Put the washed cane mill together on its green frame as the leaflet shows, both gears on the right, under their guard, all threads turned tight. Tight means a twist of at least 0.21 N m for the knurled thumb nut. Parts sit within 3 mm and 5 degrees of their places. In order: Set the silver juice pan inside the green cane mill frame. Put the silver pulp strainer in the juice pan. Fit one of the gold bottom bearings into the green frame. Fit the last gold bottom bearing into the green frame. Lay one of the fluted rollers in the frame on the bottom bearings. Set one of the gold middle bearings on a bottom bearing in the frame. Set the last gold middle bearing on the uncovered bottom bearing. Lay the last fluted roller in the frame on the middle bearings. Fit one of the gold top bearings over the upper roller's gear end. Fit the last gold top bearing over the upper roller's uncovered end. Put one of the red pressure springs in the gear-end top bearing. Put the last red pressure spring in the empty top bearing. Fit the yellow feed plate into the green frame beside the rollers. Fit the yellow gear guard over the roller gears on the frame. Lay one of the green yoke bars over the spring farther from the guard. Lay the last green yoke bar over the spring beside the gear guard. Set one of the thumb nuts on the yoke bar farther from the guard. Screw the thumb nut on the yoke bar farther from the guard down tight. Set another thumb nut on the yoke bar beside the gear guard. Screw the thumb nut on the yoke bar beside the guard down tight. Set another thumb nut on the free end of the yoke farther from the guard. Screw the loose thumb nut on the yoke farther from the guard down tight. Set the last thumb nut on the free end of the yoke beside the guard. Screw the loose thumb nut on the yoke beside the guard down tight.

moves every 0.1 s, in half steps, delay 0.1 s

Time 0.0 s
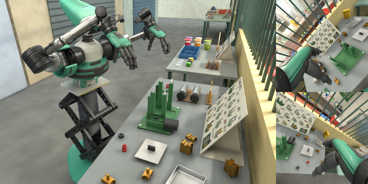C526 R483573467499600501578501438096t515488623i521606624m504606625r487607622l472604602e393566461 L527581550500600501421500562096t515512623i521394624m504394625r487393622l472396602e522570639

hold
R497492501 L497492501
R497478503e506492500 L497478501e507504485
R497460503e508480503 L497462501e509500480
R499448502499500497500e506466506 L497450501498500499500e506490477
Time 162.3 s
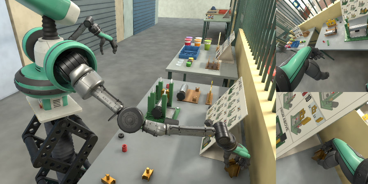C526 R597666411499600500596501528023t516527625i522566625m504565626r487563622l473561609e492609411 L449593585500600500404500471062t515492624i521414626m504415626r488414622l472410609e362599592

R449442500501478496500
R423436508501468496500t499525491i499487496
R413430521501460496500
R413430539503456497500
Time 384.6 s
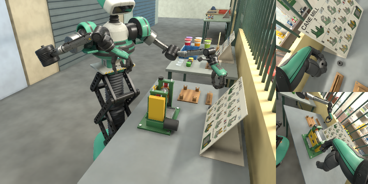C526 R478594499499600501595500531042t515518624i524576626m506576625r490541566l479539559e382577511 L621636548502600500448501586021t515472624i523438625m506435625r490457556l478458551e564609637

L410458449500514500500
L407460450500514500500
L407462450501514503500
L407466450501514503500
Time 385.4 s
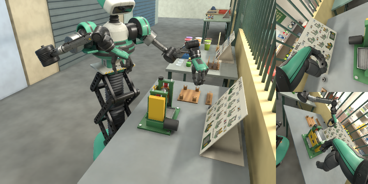C526 R478594499499600501595500531042t515518624i524576626m506576625r490541566l479539559e382577511 L579620525502600500468500595021t515472624i523438625m506435625r490457556l478458551e559609620

L403474449500512500500
L403476449500510500500
L406476447500510500500
L409478451499510502500
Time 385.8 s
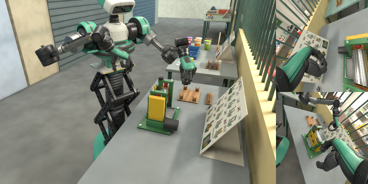C526 R478594499499600501595500531042t515518624i524576626m506576625r490541566l479539559e382577511 L561615515501600500475500597021t515472624i523438625m506435625r490457556l478458551e556608611

L413480452500510500500e480476451
L418482456498508499500e498458461
L427484459498508499500e499458466
L447496470499506502500e492476474
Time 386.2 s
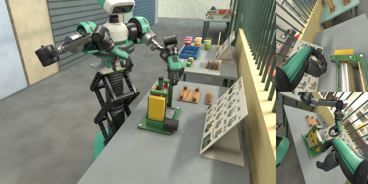C526 R478594499499600501595500531042t515518624i524576626m506576625r490541566l479539559e382577511 L543611504502600500482500598021t515472624i523438625m506435625r490457556l478458551e552602601

L466508482499504502500
L484508491
L494504498
L498500499
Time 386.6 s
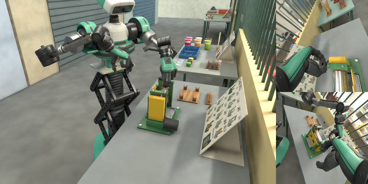C526 R478594499499600501595500531042t515518624i524576626m506576625r490541566l479539559e382577511 L534611499501600500485500599021t515472624i523438625m506435625r490457556l478458551e550600597

hold
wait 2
L500502500
L500506500501500498500
L500510500499500496500
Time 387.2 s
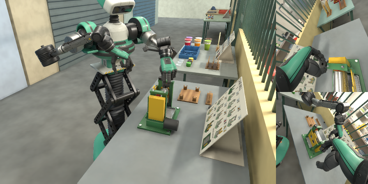C526 R478594499499600501595500531042t515518624i524576626m506576625r490541566l479539559e382577511 L534612499501600500485500599021t515472624i523438625m506435625r490457556l478458551e550600597

L498512499499500496500
L498512499499500496500
L500510500499504496500
L500510500499510497500
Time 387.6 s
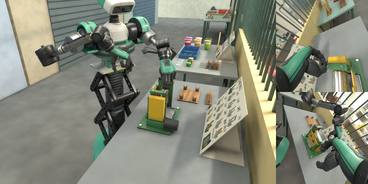C526 R478594499499600501595500531042t515518624i524576626m506576625r490541566l479539559e382577511 L534614499504600500485501599021t515472624i523438625m506435625r490457556l478458551e549601597

L499512502500516500500
L499512502500520500500
L502512501500520500500
L500498500500498500500
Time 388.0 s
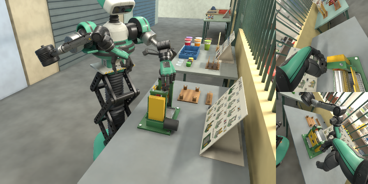C526 R478594499500600501595500531042t515518624i524576626m506576625r490541566l479539559e382577511 L534616499505600499498501600021t515472624i523438625m506436625r490457556l478458551e550602599

hold
hold
hold
hold
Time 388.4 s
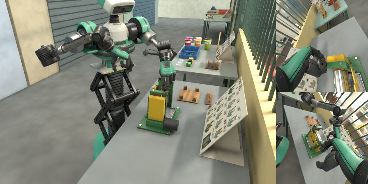C526 R478594499499600501595500531042t515518624i524576626m506576625r490541566l479539559e382577511 L534616499505600499495501600021t515473624i523438625m506436625r490457556l478458551e550602598

hold
L500492500
L500486500
L500484500
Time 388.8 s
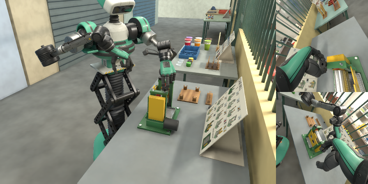C526 R478594499499600501595500531042t515518624i524576626m506576625r490541566l479539559e382577511 L534615499505600499495501600021t515472624i523438625m506436625r490457556l478458551e550601598

L500488500
L500492500
hold
L500498500
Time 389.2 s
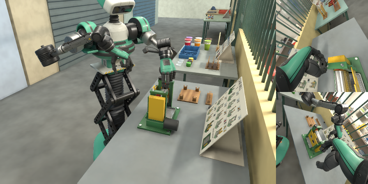C526 R478594499499600501595500531042t515518624i524576626m506576625r490541566l479539559e382577511 L534613499505600499495501600021t515472624i523438625m506436625r490457556l478458551e550600597

L500498500
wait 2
L500500500
L502506501501500503500
L502510501
L502512501502502501500
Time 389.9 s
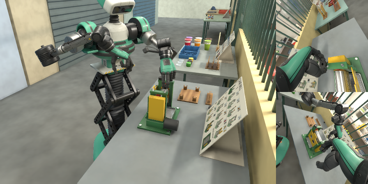C526 R478594499499600501595500531042t515518624i524576626m506576625r490541566l479539559e382577511 L534613499505600499495501600021t515472624i523438625m506436625r490457556l478458551e550600597

L501512503500510500500
L499512502500516500500
L499510502500518500500
L500510500500520500500
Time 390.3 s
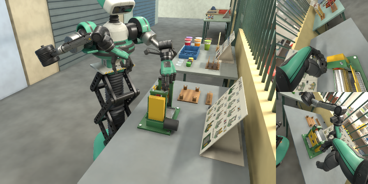C526 R478594499499600501595500531042t515518624i524576626m506576625r490541566l479539559e382577511 L534616499504600500501500600021t515472624i523438625m506436625r490457556l478458551e550601598

L500508500499516502500
L500504500
L500500500500502500500
hold
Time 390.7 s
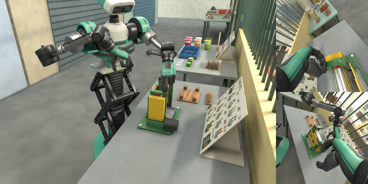C526 R478594499499600501595500531042t515518624i524576626m506576625r490541566l479539559e382577511 L534618499503600499512500599021t515473624i523438625m506436625r490457556l478458551e551602599

hold
L499500496500496500500t500490498i500503499m500505498
L501500492501494503500t500498500i500501500m500501500
L502500488501494503500t500500499i500499500m500499500
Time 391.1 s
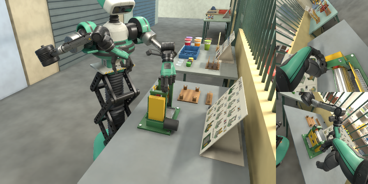C526 R478594499499600501595500531042t515518624i524576626m506576625r490541566l479539559e382577511 L534618499503600500510500599021t515474624i524439625m506436625r490457556l478458551e550601598

L503502486499492502500t500500499i500498500m500498500
L502502488499492502500t500499499i500496500m500496500
L502502488502494501500t500497499i500496500m500496500
L504502489502494501500t500500499i500491500m500493500r500501502l500501501
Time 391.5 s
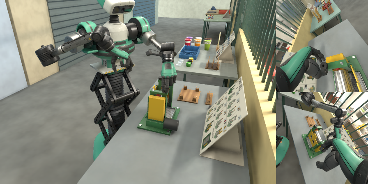C526 R478594499499600501595500531042t515518624i524576626m506576625r490541566l479539559e382577511 L534618497502600500505500600032t515482625i523436625m506434625r490457556l478458551e549601597

L501502490499494502500t500504499i500486500m500488500r500503503l500500503
Lt499509500i500483501m500484501r500502506l500501503
L501502496500498500500t499508500r500501504l501502506
L501502498t499506500i500493500m500494500r500500503
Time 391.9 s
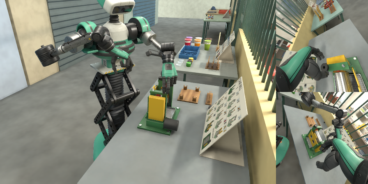C526 R478594499499600501595500531042t515518624i524576626m506576625r490541566l479539559e382577511 L535618495501600500502500600052t515489624i524422625m506422625r490460559l478459553e549600596

Lt500501500r500500502l500500503
L500500500t500498500r500500502l500500502
Lt501497500r500500502
Lr500500502
Lr500500502
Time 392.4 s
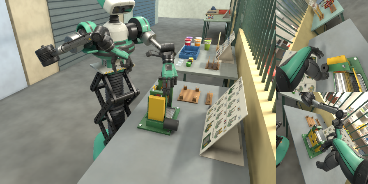C526 R478594499499600501595500531042t515518624i524576626m506576625r490541566l479539559e382577511 L535618495501600501502499600061t515492624i524416625m506416625r490460564l478461559e549600596

L503500499t500499500r500500502l501500501
L515500488
L525502475
L522502465
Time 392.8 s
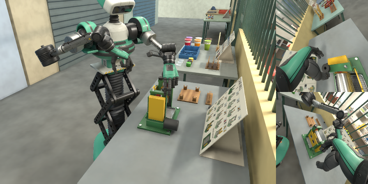C526 R478594499499600501595500531042t515518624i524576626m506576625r490541566l479539559e382577511 L537618493501600501502499600064t517495624i524416625m506416625r490460566l479461560e548600595

L506500462t498494500
L484500465t500491501
L466498476t502490501
L455498496t506491501
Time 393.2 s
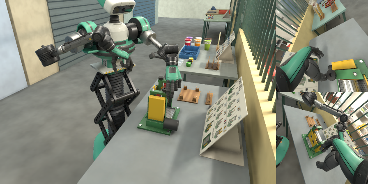C526 R478594499499600501595500531042t515518624i524576626m506576625r490541566l479539559e382577511 L538619487501600501502499600063t508493624i524416625m506416625r490460566l479461560e545596590

L451500513t510495501
L465500530t512502501
L491502539t509508501
L520500534t502507500
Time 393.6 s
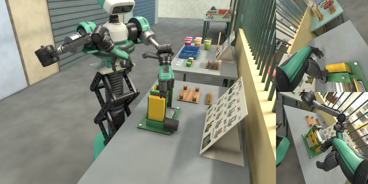C526 R477594499500600501595500531042t515518624i524576626m506576625r490541566l479539559e382577511 L530618491501600501502499600054t519485625i524416625m506416625r490460566l479461560e545599592

L537500521t498506500
L540500501t495504500
L539502485502500501500t491502500
L525500470t490497499
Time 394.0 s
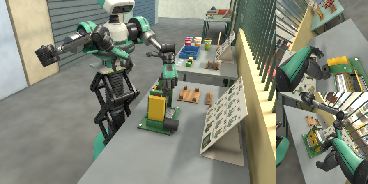C526 R477594499500600501595500531042t515518624i524576626m506576625r490541566l479539559e382577511 L536619493501600501502499600066t521497625i524416625m506416625r490460566l479461560e547600595

L508498463t492492499
L484498465t496491500
L466498476t500491500
L456498494t504492501
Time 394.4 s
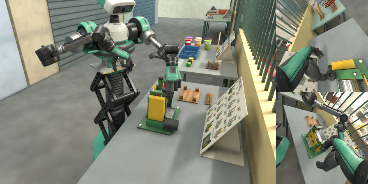C526 R478594499499600501595500531042t515518624i524576626m506576625r490541566l479539559e382577511 L538619487500600502502498600063t507493623i524416625m506416625r490460566l479461560e545596590

L454498512t509495501
L465500528
L487502538t510508502e521518526
L518502535t507511501
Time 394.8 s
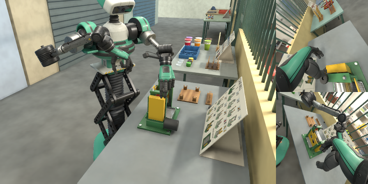C526 R477594498500600501595500531042t515518624i524576626m506576625r490541566l479539559e382577511 L530618489501600501502499600049t514480624i524416625m506416625r490460566l479461560e544598590

L538502525t503512501
L544504506t499511500
L540502486t495508500
L525500470
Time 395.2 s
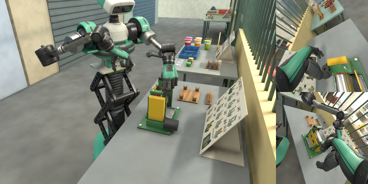C526 R478594499500600501595500531042t515518624i524576626m506576625r490541566l479539559e382577511 L537619493500600501502499600068t523498624i524416625m506416625r490460566l479461560e548599594

L506500462t493496500
L486500466t493491500
L466498474t497488500
L453498490t503488500
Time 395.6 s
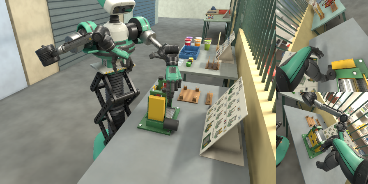C526 R478594499499600501595500531042t515518624i524576626m506576625r490541566l479539559e382577511 L537619487500600502502498600067t505497623i524416625m506416625r490460566l479461560e544595590

L451498509t510489501
L460498527t513494502
L477498539t519503503
L508500539t514511502
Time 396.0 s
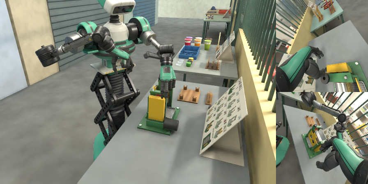C526 R478595498499600501595500531042t515518624i524576626m506576625r490541566l479539559e382577511 L530618490501600501503499600046t514476623i524416625m506416625r490460566l479461560e545599592

L531502527t508515501
L529502514t502514501
L518502504t498512500
L506502500t497508500
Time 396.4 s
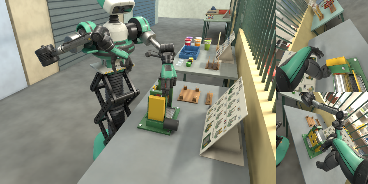C526 R478594499500600501595500531042t515518624i524576626m506576625r490541566l479539559e382577511 L534619494501600501502499600061t525491624i524416625m506416625r490460566l479461560e547600595

L500500500t496504500
Lt494498500
L499498502t494495500
Lt495495500
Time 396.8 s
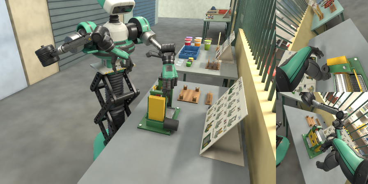C526 R478594499499600501595500531042t515518624i524576626m506576625r490541566l479539559e382577511 L535619494501600501502499600064t518494624i524416625m506416625r490460566l479461560e548600595

Lt497496500
L503500497t497496500
L516500491t497496500
L525500481t497495500
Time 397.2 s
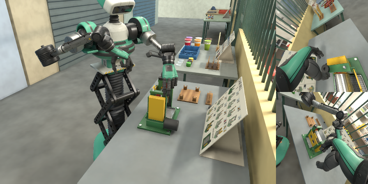C526 R478594499500600501595500531042t515518624i524576626m506576625r490541566l479539559e382577511 L536619493501600501502499600064t517495624i524416625m506416625r490460566l479461560e548600595

L521500469t497493500
L506500462t497491500
L484500465t500490500
L466500476t503491500
